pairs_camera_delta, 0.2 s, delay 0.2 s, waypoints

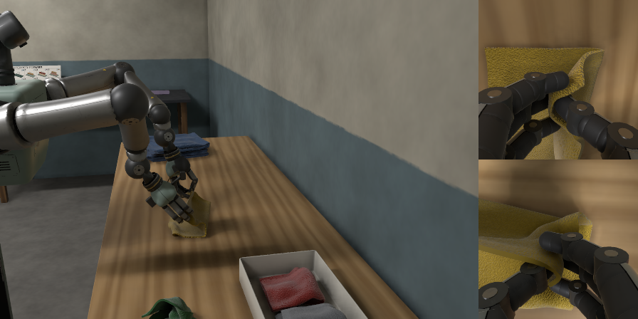R -178 185 1470, 58 70 42, 32 28 -90, 0, tips 0 -9 145, 23 -6 143, 0 9 148, -23 -3 144. L -189 126 1676, 35 90 28, 94 -33 -11, 2, tips 0 6 143, 23 -1 143, 0 -14 148, -23 -3 145. Base. Camera 674, 0 -96 -29

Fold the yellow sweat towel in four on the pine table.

R: position x=-25 y=+24 z=+7 thumb thumb_x=+0 thumb_y=+16 thumb_z=-8 index index_x=+0 index_y=+0 index_z=+0 middle middle_x=+0 middle_y=-15 middle_z=-6 ring ring_x=+0 ring_y=-2 ring_z=-1 | L: position x=-16 y=+22 z=+9 rotation rx=+0.0 ry=+0.0 rz=+0.1 grip=-2 thumb thumb_x=+0 thumb_y=-11 thumb_z=-6 index index_x=+0 index_y=+0 index_z=+0 middle middle_x=+0 middle_y=+13 middle_z=-5 ring ring_x=+0 ring_y=+3 ring_z=-1 | base forward=+0 left=+0 turn_left=+0.0
